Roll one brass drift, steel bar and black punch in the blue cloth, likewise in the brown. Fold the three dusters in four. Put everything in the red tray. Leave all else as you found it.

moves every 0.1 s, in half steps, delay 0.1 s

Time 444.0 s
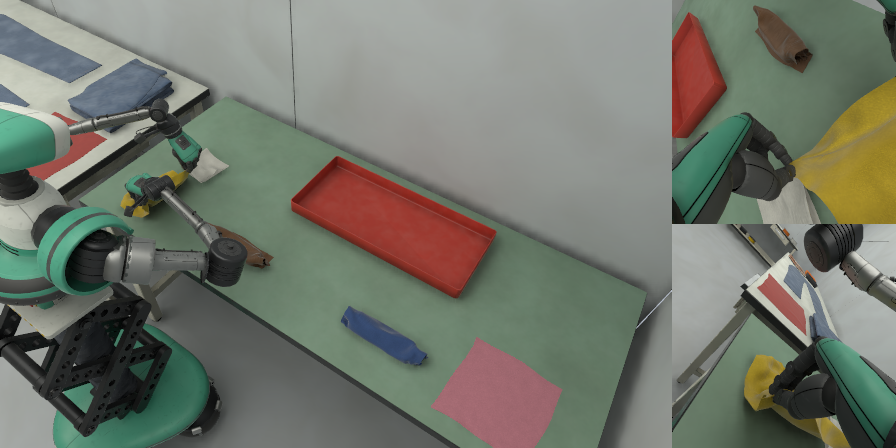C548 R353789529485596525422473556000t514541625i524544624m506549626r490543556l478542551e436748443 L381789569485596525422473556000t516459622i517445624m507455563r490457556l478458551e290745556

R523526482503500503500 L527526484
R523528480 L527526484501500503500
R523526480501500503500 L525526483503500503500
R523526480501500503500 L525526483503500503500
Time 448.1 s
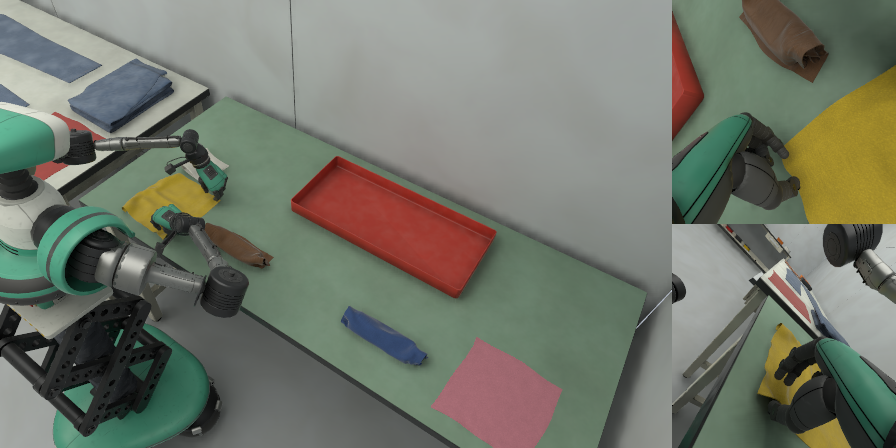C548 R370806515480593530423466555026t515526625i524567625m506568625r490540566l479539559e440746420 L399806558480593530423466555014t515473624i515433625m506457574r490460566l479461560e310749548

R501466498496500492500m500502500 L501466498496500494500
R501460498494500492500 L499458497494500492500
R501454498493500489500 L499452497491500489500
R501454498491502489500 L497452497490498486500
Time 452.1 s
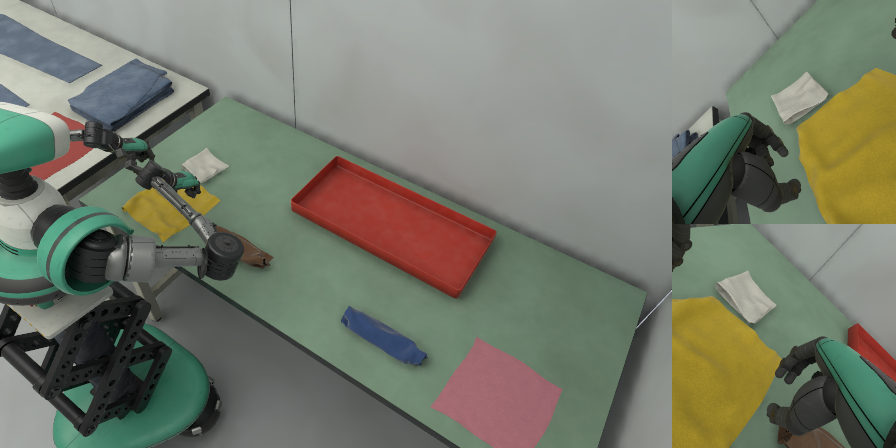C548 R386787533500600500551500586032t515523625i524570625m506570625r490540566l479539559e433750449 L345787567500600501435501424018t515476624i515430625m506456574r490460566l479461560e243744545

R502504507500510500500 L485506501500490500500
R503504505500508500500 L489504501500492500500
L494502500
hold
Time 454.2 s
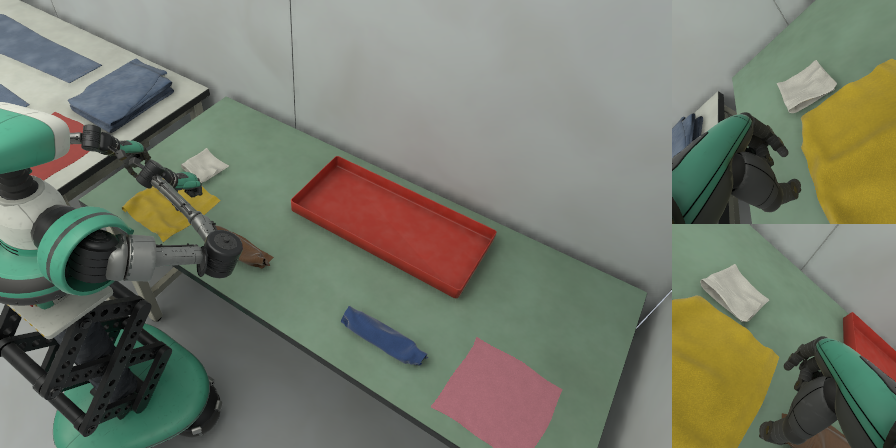C548 R387789534500600500559500581046t515504624i515586625m506543574r490540566l479539559e432751451 L342789567500600500442500419018t515476624i515430625m506456574r490460566l479461560e242744544

R499514496500502500500t500512500i500488500 L505512497500504500500
R499514496t500511500i500493500 L504514499e506500502
R501514496500502500500t500509500i500495500 L504514499500502500500
R501514496t500501500i500495500 L504514499500502500500
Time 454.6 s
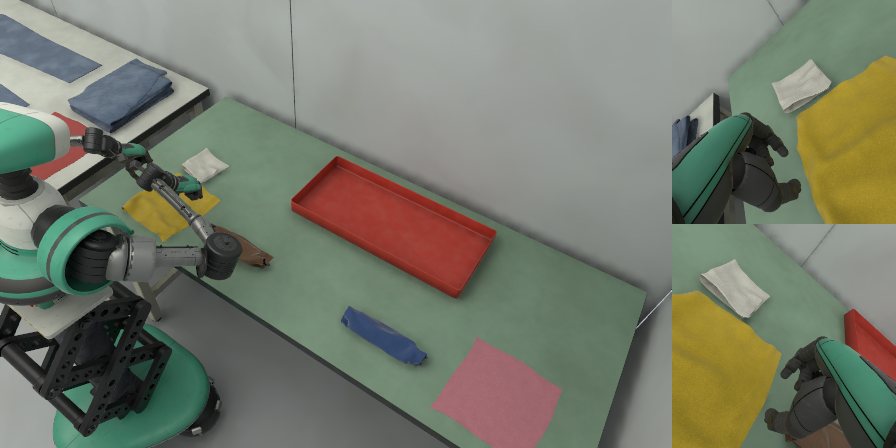C548 R387792534500600500559500580025t515518624i515574625m506543574r490540566l479539559e431752451 L343792567500600500440499420018t515476624i515430625m506456574r490460566l479461560e242745544

R501514496500502500500t501513497i502482496m500500498r500501498l500500498 L505514497
R501514498t500503500i500498500m500500501r500501500l501500500 L504514499500502500500
R501514498500502500500t501510498i501492498m500501500r500500499l501500500 L504514499500504500500
R501516498500502500500t500496501i499508501m500501501r500500501l500500501 L503514499
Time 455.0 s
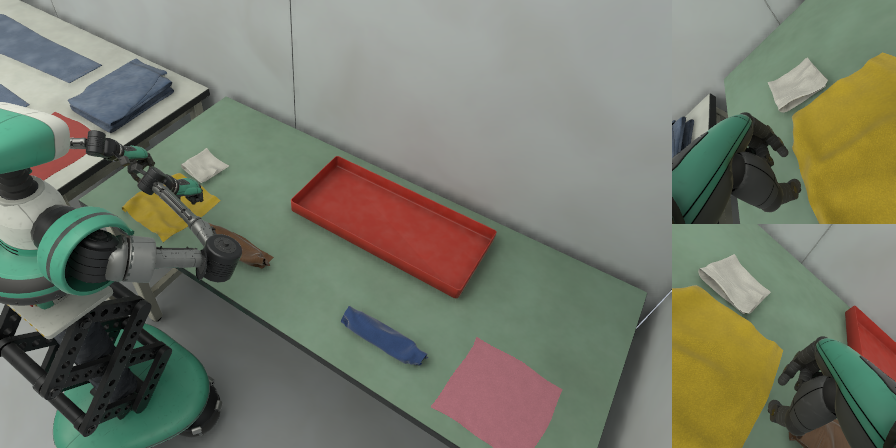C548 R388795533500600500560500580013t515526624i516565624m506543574r490541565l479539559e431753450 L344795567499600499439499421018t515476624i515430625m506456574r490460566l479461560e243746544

R501516498500504500500i499506501 L503514499500502500500
R501514498m500500501 L503514499500502500500
R500514500 L503514499
R500514500 L500514500500502500500
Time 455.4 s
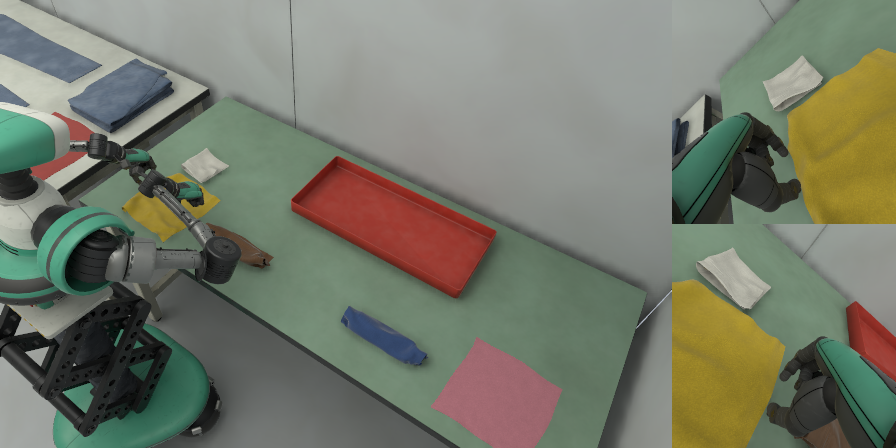C548 R388798533500600500562500579018t515523624i515570625m506544574r490541566l479539559e430755449 L344798567499600499437499422018t515476624i515430625m506456574r490460566l479461560e243747544

R500516500 L500514500
R500514500 L500516500
R500514500500502500500 L503516499
R500514500 L500514500
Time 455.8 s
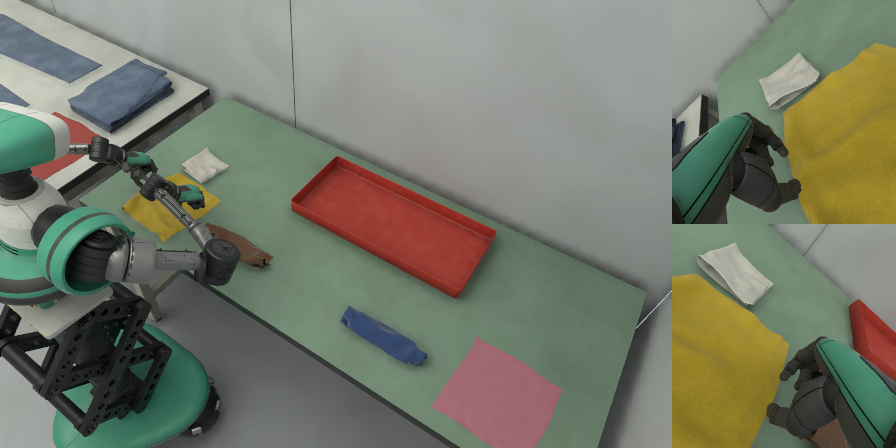C548 R388801533500600500562501579019t515523624i515570625m506544574r490541566l479539559e430756449 L344801567499600499437499423018t515476624i515430625m506456574r490460566l479461560e243748543

R500516500 L500514500
R500516500 L500514500
R500514500 L501516498
R500514500e502498501 L501516498
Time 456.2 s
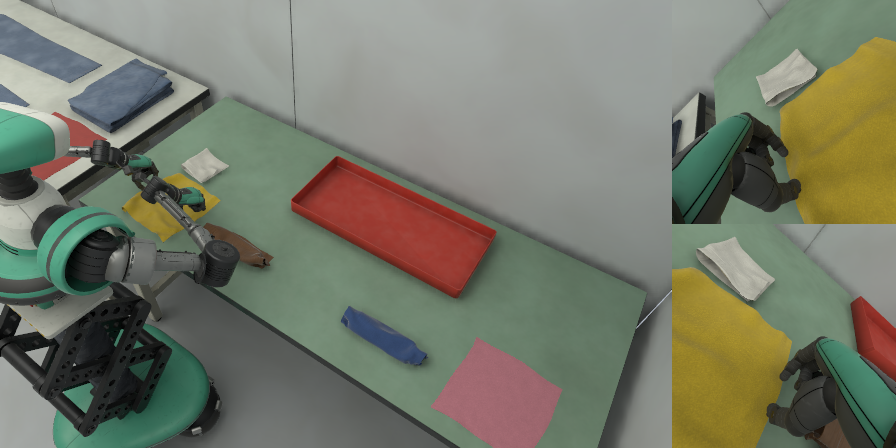C548 R388805533500600500562501578019t515523624i515570625m506544574r490541566l479539559e429757448 L345804567499600499437499423018t515476624i515430625m506456574r490460566l479461560e244749543

R501514498 L501514498
R501514498 L500512500
R500512500 L500512500
R500510500 L500510500
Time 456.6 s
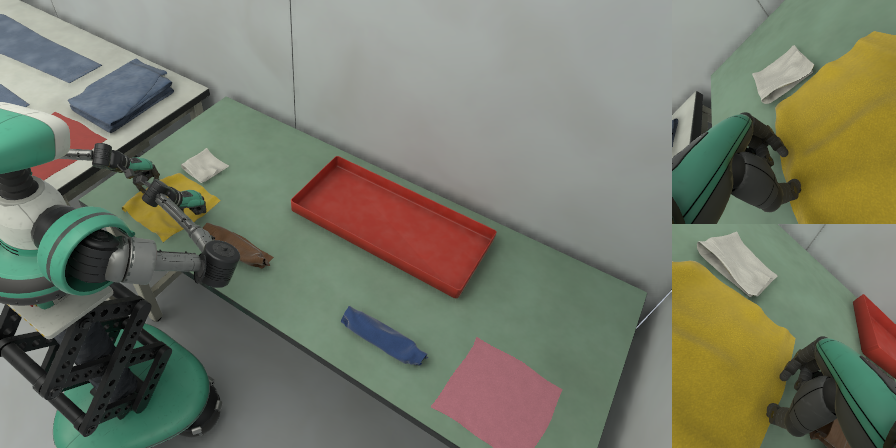C548 R388808533500600500562500578019t515523624i515570625m506544574r490541566l479539559e429757448 L345808566499600499437499423018t515476624i515430625m506456574r490460566l479461560e244750542

R500508500 L500508500
L500506500
R500504500 L500506500
hold
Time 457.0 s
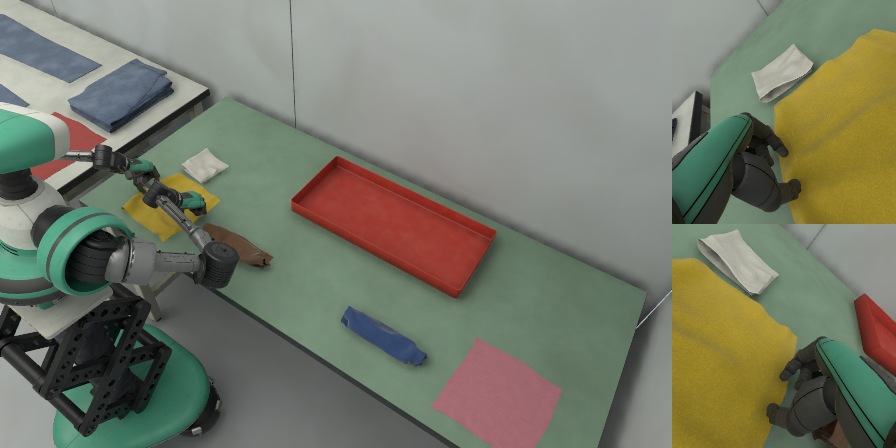C548 R388809533500600500562500578019t515523624i515570625m506544574r490541566l479539559e429758448 L345809567500600500437500423018t515477624i515430625m506456574r490460566l479461560e244751542

hold
Rt500503500i500498500 Lt500497500i499501500
Rt500505500i500495500 Lt500494500i499503500
Li500503500
Rt500504500i500495500 Lt500495500i500504500
Rt500504500i500495500 Lt500496500
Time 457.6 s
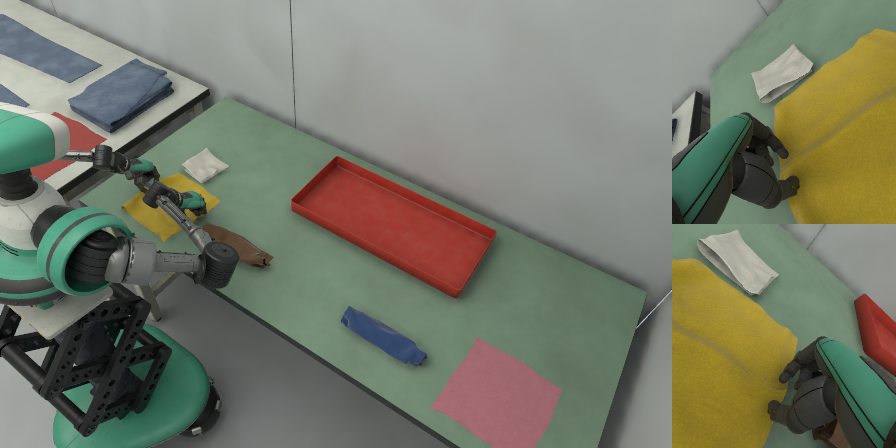C548 R388809533500600500562500578013t515527624i515566625m506544574r490541566l479539559e429758448 L345809567500600500437500423012t515472624i515432625m506457574r490460566l479461560e244751542

Ri500495500 Lt500496500i500504500
Rt500504500i501495500 Lt500496500
Rt500504500i501495500 Lt500496500i500504500
Rt500504500i501495500 Lt500496500
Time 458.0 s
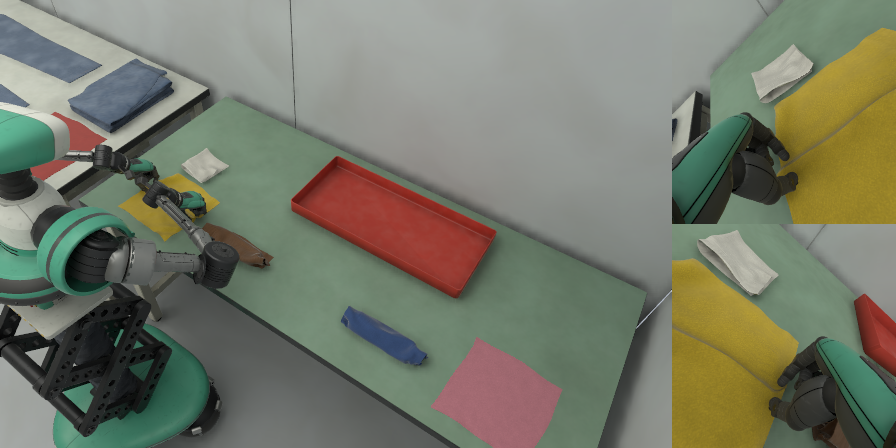C548 R388809533500600500562500578006t515531624i516561626m506544574r490541566l479539559e429758448 L345809567500600500437500423006t515467624i515436625m506457574r490460566l479461560e244751542

Rt499504500i500495500 Lt500496500i500504500
Rt499504500i500495500 Lt500496500
Rt500504500i501495500 Lt500496500i500504500
Rt500504500i501494499 Lt500496500
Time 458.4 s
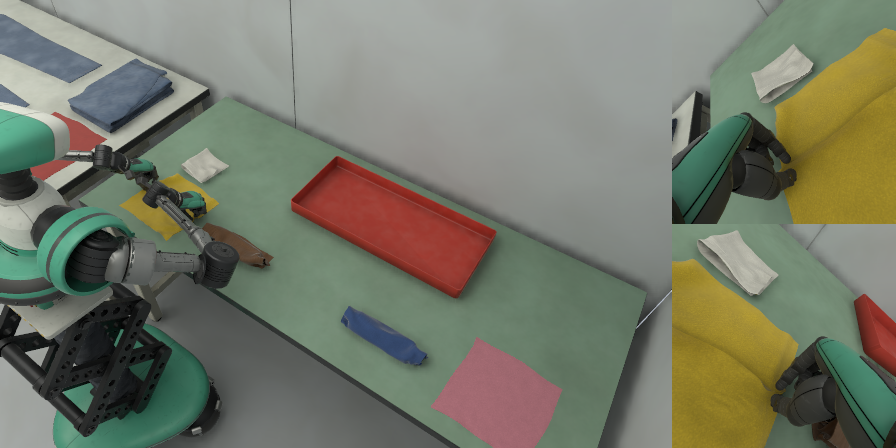C548 R388809533500600500562500578000t515536624i516555626m506544574r490541566l479539559e429758448 L345809567500600500437500423000t515462624i516440625m506457574r490460566l479461560e244751542

Rt500505500i501494499 Lt500496500i500503501
Rt500505500i500494499 Lt500495500i500503500
Rt500506499 Lt501494500i501505500
Rt501510497i502490497m500500499 Li501506500
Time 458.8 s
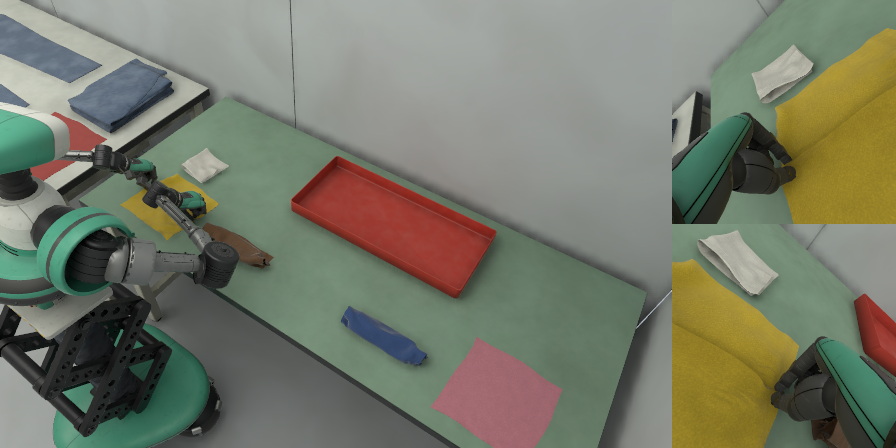C548 R388809533499600500562500578000t515538625i516553626m506544574r490541566l479539559e429758448 L345808567500600500437500423000t514459625i516443626m506457574r490460566l479461560e244751542

Rt503524490i505476489m500500497r500500497l500500498 Lt501491497i501508497
Rt505536481i508464479l501500497 Lt502475490i504523490m500500498r500499498l500500498
Rt505539478i508462476m500500497r500500497 Lt505460481i508538480m500500497r500500497
R500504500m500500497r500500497l501501497 Lt506456477i509542476m500500497r500500497l501500497
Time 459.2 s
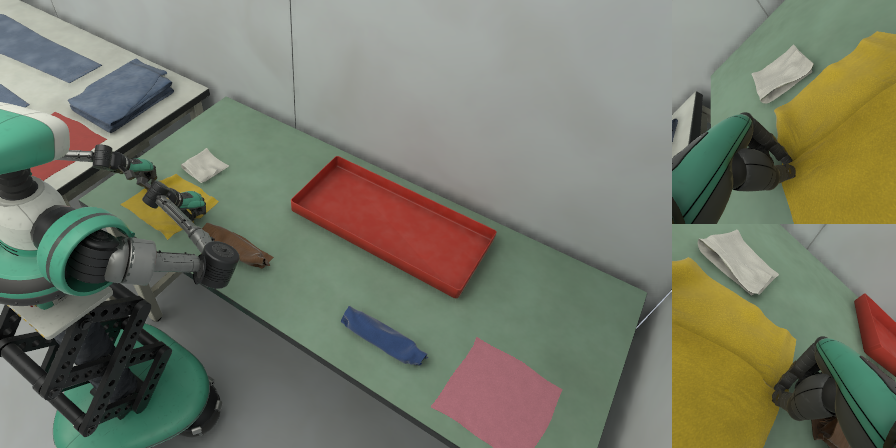C548 R388809533499600500562500578000t515540624i517550625m506544572r490541563l479539557e429758448 L345808567500600500437500423000t515458625i516444626m506456573r490460565l479461558e244751542

Rm500500497r500500497 Li509542475m500500497r500500497
Rm500500497r500500497l500500498 Lt506457476m500500497r500500497l501499497
Rm500500497r500500497l500500498 Lm500500497r500500497
Rm500500497l500500498 Lm500500497r500500497l500500498
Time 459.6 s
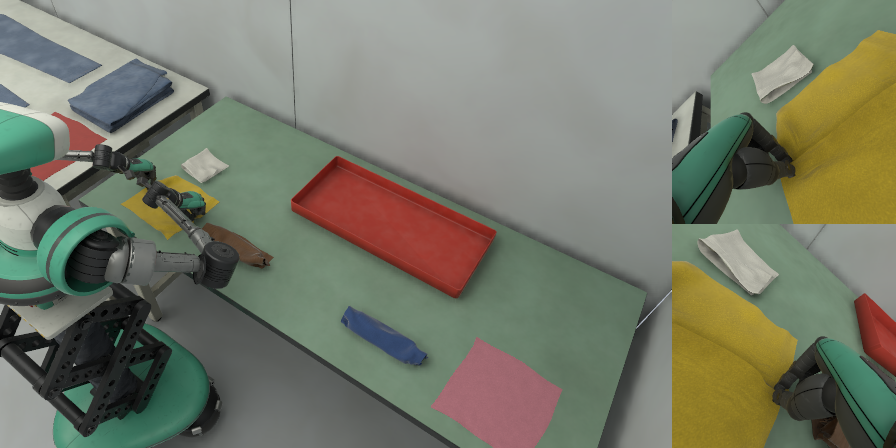C548 R388809533500600500562500578000t515541624i517550625m506544568r490540560l479540554e429758448 L345808567500600500437500423000t515457625i516444627m506456569r490460561l479460555e244751542

Rm500500497r500501497l500501498 Lm500500497r500499497l500500498
Ri508462476m500500497 Lm500500497l500500498
Rm500501498l500501499 Lm500500497r500499498l500499498
Rm500501498r499501499l500501499
